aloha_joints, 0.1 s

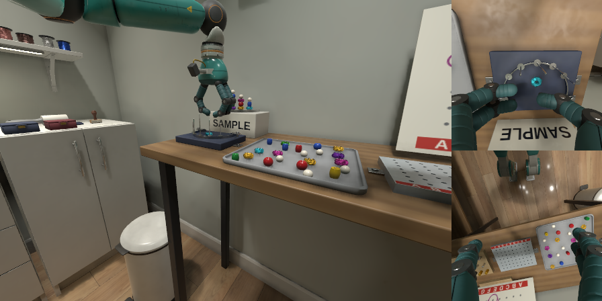R joints 144 40 -70 100 120 -98 6, 370 41 1045, 0 0 -100, 0 100 0, 126, tips 0 -75 146, 12 74 147, -12 74 147. L joints 84 101 -50 102 -82 90 124, 479 446 881, 3 5 -100, -14 99 5, 24, tips 0 21 129, 12 -20 131, -12 -20 130. Torso joints 355. Base. Camera 157 66 923, 67 68 -28, 71 -70 0
[1.461, 1.766, -0.875, 1.788, -1.430, 1.564, 2.164, 0.19, 0.000, 0.021, 0.129, 0.012, -0.020, 0.131, -0.012, -0.020, 0.130, 2.520, 0.701, -1.218, 1.743, 2.097, -1.714, 0.104, 1.00, 0.000, -0.075, 0.146, 0.012, 0.074, 0.147, -0.012, 0.074, 0.147, 0.355, 0.000, 0.000, 0.000]

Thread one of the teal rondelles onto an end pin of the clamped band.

[1.461, 1.758, -0.875, 1.744, -1.462, 1.604, 2.483, 0.19, 0.000, 0.021, 0.130, 0.012, -0.020, 0.131, -0.012, -0.019, 0.130, 2.520, 0.701, -1.218, 1.742, 2.097, -1.714, 0.104, 1.00, 0.000, -0.075, 0.146, 0.012, 0.074, 0.147, -0.012, 0.074, 0.147, 0.355, 0.000, 0.000, 0.000]
